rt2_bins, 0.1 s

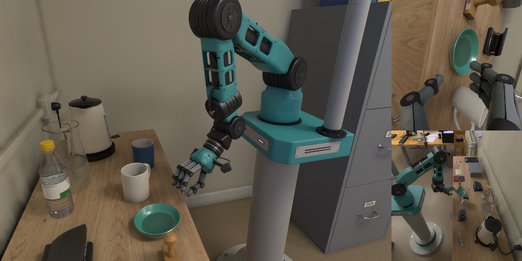R 432 192 69, 69 33 -64, 58 27 77, 39, tips 0 -28 121, 19 26 123, 0 26 123, -19 26 123. Camera 586 786 489, -27 -89 -37, -96 29 1

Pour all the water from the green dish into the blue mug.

0 128 128 128 128 128 128 160 128 128 128 128 128 128 128 128 128 128 128 128
